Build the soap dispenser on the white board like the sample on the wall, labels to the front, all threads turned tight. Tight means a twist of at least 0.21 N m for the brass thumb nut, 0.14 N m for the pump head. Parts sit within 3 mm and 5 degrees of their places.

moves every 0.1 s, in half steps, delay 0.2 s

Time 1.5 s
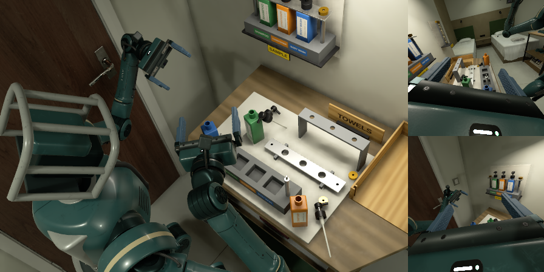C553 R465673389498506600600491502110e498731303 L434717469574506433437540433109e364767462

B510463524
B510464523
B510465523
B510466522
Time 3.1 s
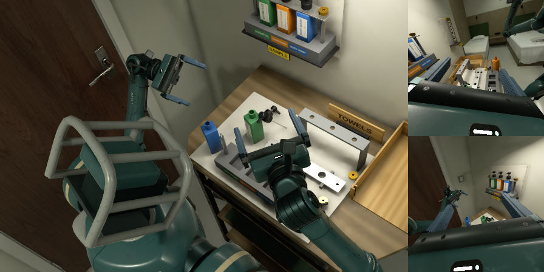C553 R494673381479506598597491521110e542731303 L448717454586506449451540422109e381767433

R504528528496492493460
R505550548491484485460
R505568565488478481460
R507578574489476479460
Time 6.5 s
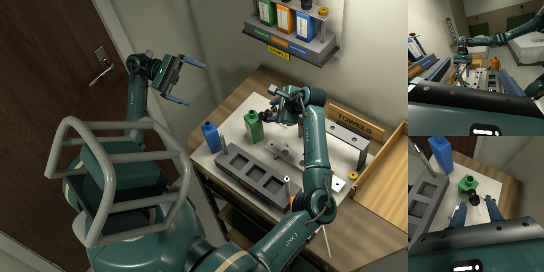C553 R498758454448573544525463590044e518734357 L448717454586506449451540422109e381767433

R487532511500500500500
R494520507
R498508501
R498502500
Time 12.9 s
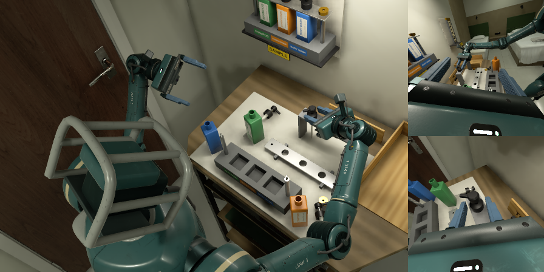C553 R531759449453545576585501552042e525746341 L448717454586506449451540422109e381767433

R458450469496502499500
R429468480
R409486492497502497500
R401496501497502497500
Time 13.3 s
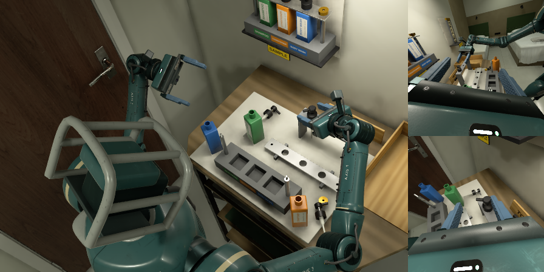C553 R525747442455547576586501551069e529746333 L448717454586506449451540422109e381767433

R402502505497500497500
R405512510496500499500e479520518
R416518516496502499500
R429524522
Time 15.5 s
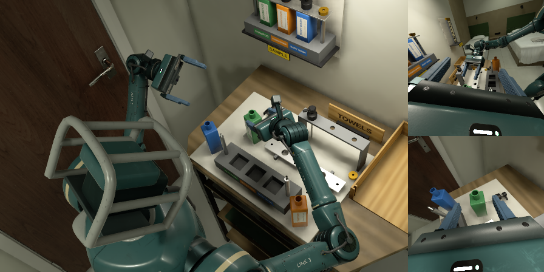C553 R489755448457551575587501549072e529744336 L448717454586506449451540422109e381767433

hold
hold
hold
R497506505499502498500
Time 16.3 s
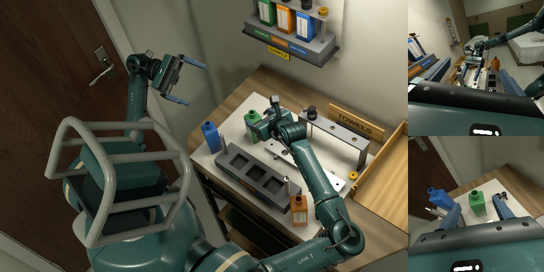C553 R488757450458552575588501548072e531740337 L448717454586506449451540422109e381767433

R479548534
R482544531500502500500
R483538527500502500480
R489524518
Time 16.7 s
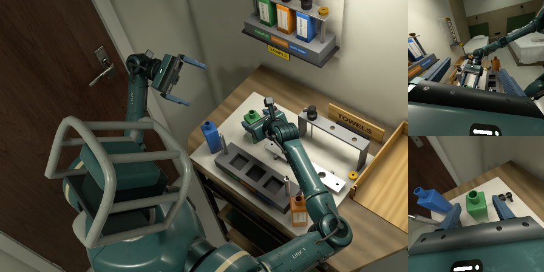C553 R484766457458552575587501548072e525743342 L448717454586506449451540422109e381767433

R496514509
R499506504
hold
hold
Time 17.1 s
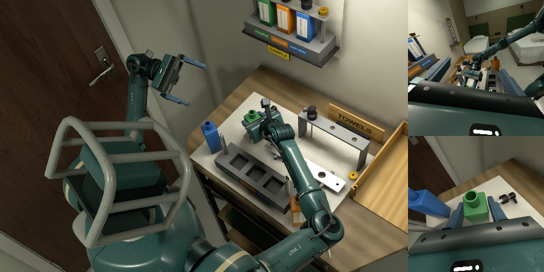C553 R482771460459552575588501548052e521746346 L448717454586506449451540422109e381767433

hold
hold
hold
R500500500500500500490
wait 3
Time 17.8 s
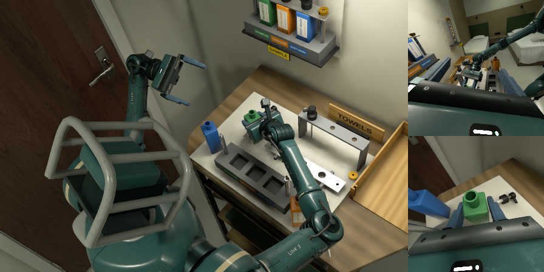C553 R482771461459552575588501548046e521746346 L448717454586506449451540422109e381767433

R499492498500500500494
R499478496
R495458478500496500500
R487440454500492500500
R475432432500490500500
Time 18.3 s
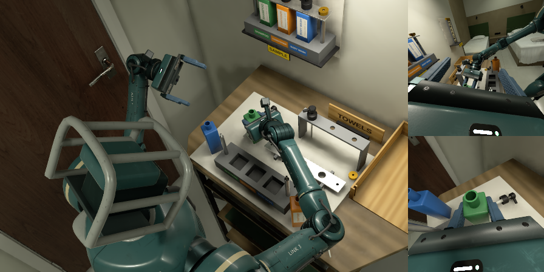C553 R481769460459552575588501548045e522745346 L448717454586506449451540422109e381767433

R461436423500486500500
R452450418500480500500
R444468416500474500500
R450490428500472500500
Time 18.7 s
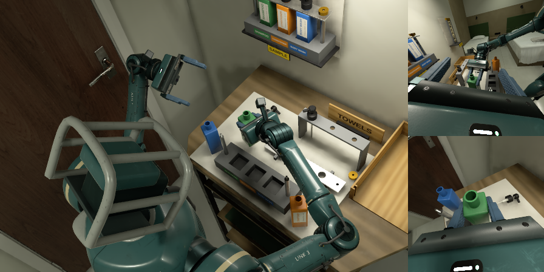C553 R477756447454552572584500554045e529741339 L448717454586506449451540422109e381767433

R464510446500474502500
R479520466500480502500
R492520484500488500500
R495518495
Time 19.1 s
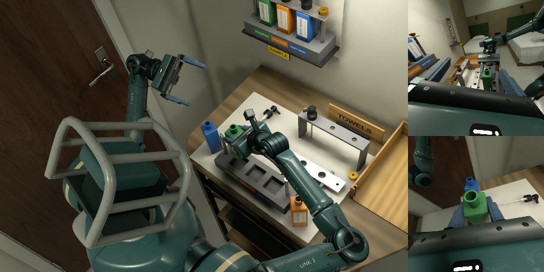C553 R467753432442552562573500568045e532741332 L448717454586506449451540422109e381767433

R498512500
R500506500
hold
hold
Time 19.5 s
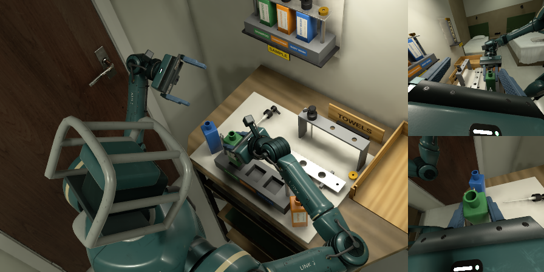C553 R465757430439552559569500572045e532743331 L448717454586506449451540422109e381767433

hold
R500504500500498500500
R500508500
R500514500500496500500
R500520498500496500500
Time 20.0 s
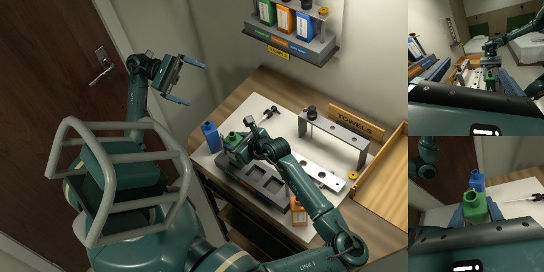C553 R466757430438552559569500573045e532743331 L448717454586506449451540422109e381767433

R500524498500496500500
R500528498
R500528500
R500526500
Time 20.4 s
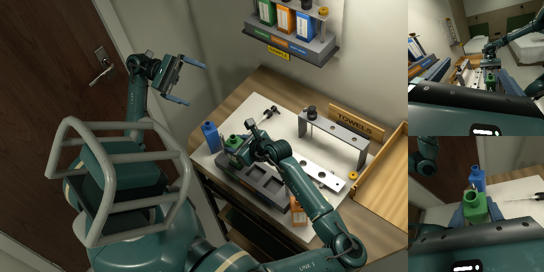C553 R466761429437552557567500574045e531745330 L448717454586506449451540422109e381767433

R500516500
R500508500
R500504500
hold
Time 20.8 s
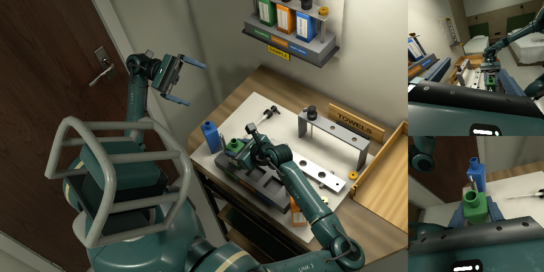C553 R466766430437552557567500574045e530748330 L448717454586506449451540422109e381767433

hold
R500504500500500500510
hold
hold
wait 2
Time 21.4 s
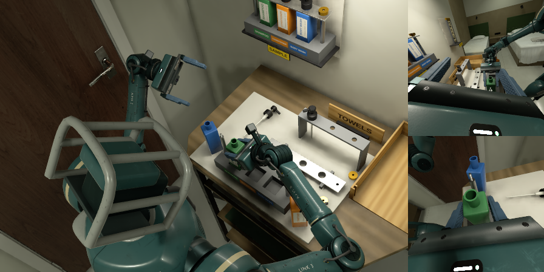C553 R466767430437552557567500575055e530748330 L448717454586506449451540422109e381767433

hold
R507488496
R515474487
R527454476
R535442465500500500494
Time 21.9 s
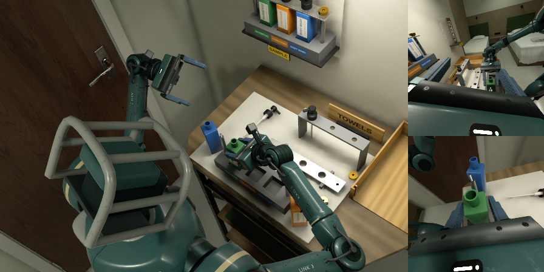C553 R467765429437552557567500574055e530748329 L448717454586506449451540422109e381767433

R546438454
R553444443
R559452434498502500500
R564460425
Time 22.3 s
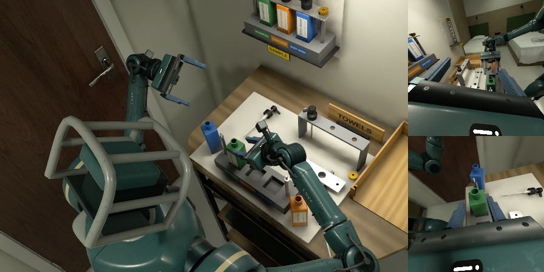C553 R475753420437552557567500574049e536742322 L448717454586506449451540422109e381767433

R565464419499502498500
R566468417
R568472416496502499500e505464402
R570476416496502499500e499460405
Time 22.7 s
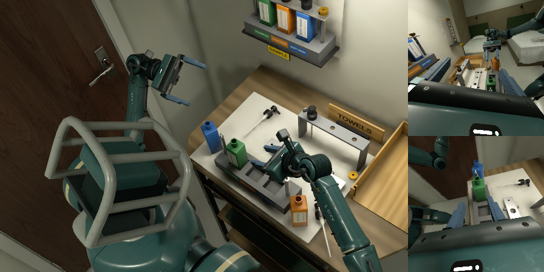C553 R489745404439554558568499573049e541736304 L448717454586506449451540422109e381767433

R570480416497502497500
R572486417
R572492417499502498500
R571498421497504497500
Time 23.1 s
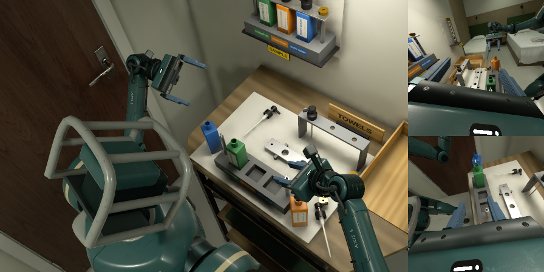C553 R504740385441556558570499572049e540728283 L448717454586506449451540422109e381767433

R557508436
R542518455497502497500
R520526478497502497500
R503526497
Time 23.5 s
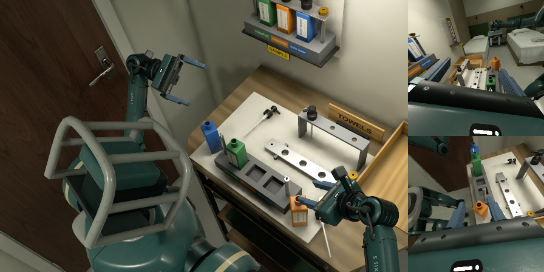C553 R517740370443558558571499570049e535721266 L448717454586506449451540422109e381767433

R497520503498502500500
R497512503
hold
R498502501
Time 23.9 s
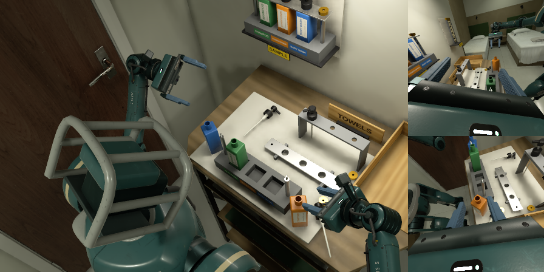C553 R518745369444560558572500569049e534720264 L448717454586506449451540422109e381767433

hold
hold
hold
R497506505
R492516508
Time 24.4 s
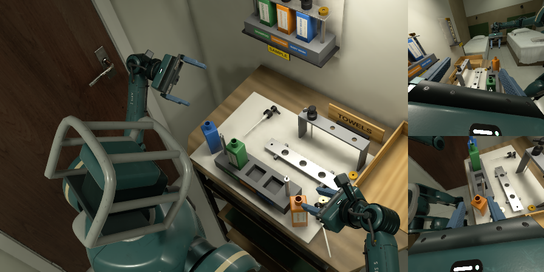C553 R518745369445560558572500569049e534720264 L448717454586506449451540422109e381767433

R484530515498498500500
R478542521
R475550525
R475552525
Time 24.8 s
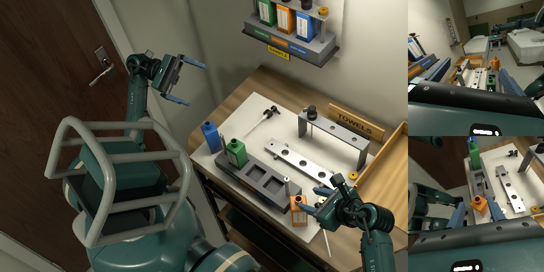C553 R516750372444560557572500570049e535722265 L448717454586506449451540422109e381767433

R478546523500500498500
R481540520500500498478
R486528513
R492516508
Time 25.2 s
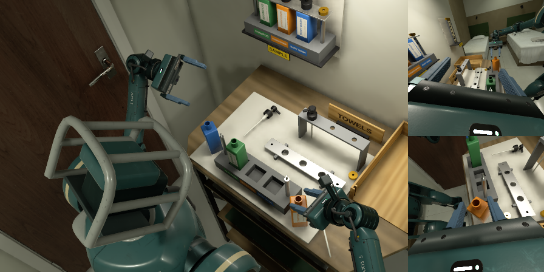C553 R511760377444560557571500570049e536727270 L448717454586506449451540422109e381767433

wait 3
R500500500
hold
hold
R500500500500500500490
hold
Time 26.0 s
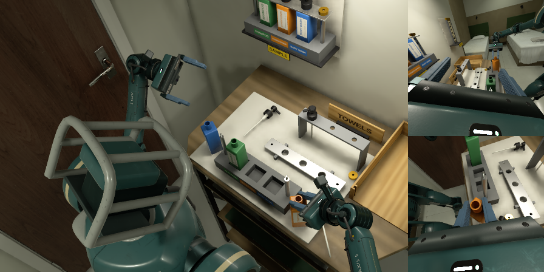C553 R509763379445560557572500570027e536730272 L448717454586506449451540422109e381767433

hold
hold
R500492500
R498478501500500500495
R486456505500502500500
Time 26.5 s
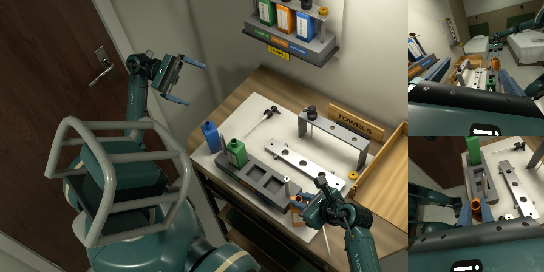C553 R509763379445561557572500570021e536730272 L448717454586506449451540422109e381767433

R470434511500506502500
R456418518500510500500
R449414525500510500500e516480527
R445416530501514502500
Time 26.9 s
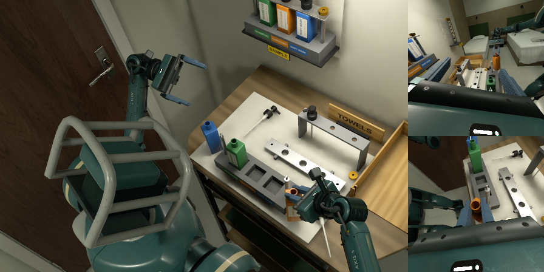C553 R505752380446561558574500568021e537728273 L448717454586506449451540422109e381767433

R442420535501518502500
R441440547500526500500
R447472565498536500500
R455502582500544502500
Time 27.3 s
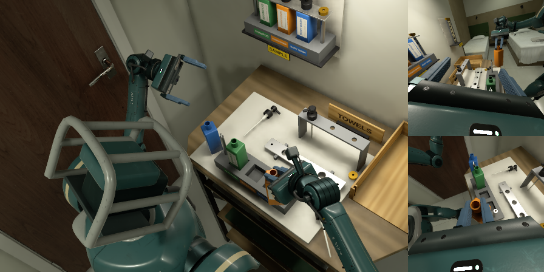C553 R493735387454560565581500558021e541724281 L448717454586506449451540422109e381767433

R466526587500548502500
R475538586500548500500
R482540582500546500500
R488542567500540500500
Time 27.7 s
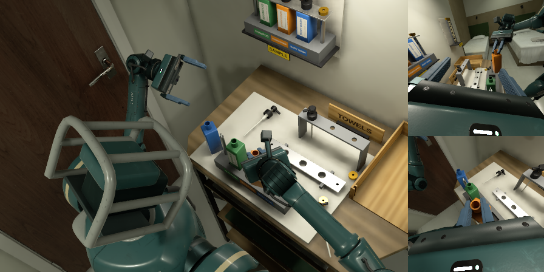C553 R483736404476560576595500530021e543726304 L448717454586506449451540422109e381767433

R493546544500528500500
R498544524500516500500
R502532509
R501522502
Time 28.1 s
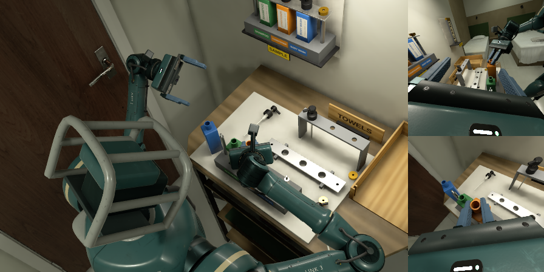C553 R481745417495560580600501506021e538734325 L448717454586506449451540422109e381767433

R502512500
R500506500
hold
R500502498500502500500
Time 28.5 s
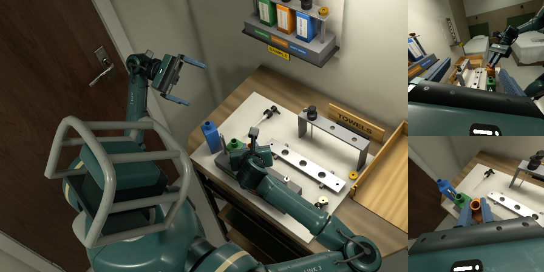C553 R481749418496560580600501504021e537737325 L448717454586506449451540422109e381767433

hold
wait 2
R500502500
R500506500
R500512500502500500500
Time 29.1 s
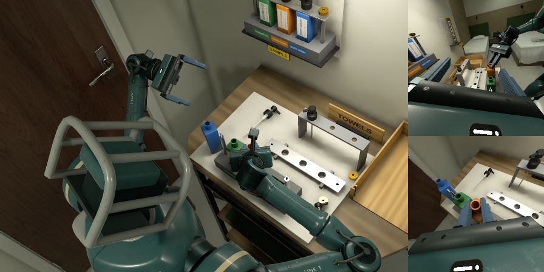C553 R481749417497560580600501503021e537737325 L448717454586506449451540422109e381767433

R500518500504500499500
R500524500
R500526500
R500526500
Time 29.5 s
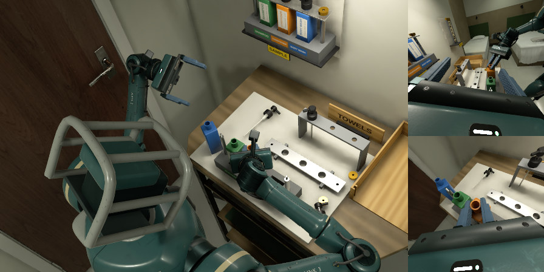C553 R481751417497559581600501503021e536739324 L448717454586506449451540422109e381767433

R500522498
R500514500
R500508500
hold
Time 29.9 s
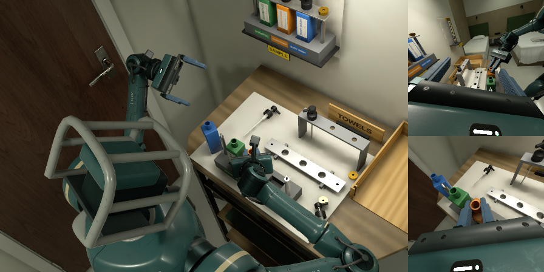C553 R481757417497558581600500503021e535743322 L448717454586506449451540422109e381767433

hold
R500500500500500500515
hold
hold
